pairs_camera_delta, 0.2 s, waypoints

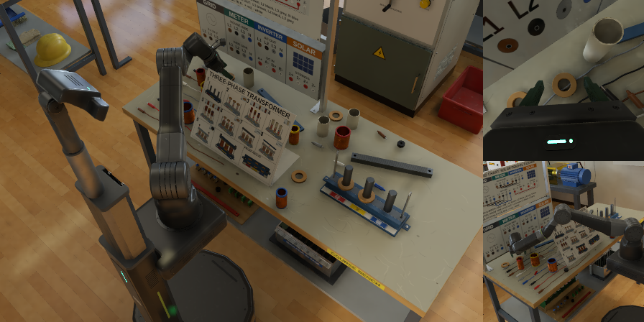R -66 -410 2144, 57 37 74, 32 72 -61, 80. Base. Camera 1437, -5 -63 -77

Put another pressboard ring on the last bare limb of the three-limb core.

position x=+5 y=+12 z=+15 | base forward=+0 left=+0 turn_left=+0.0
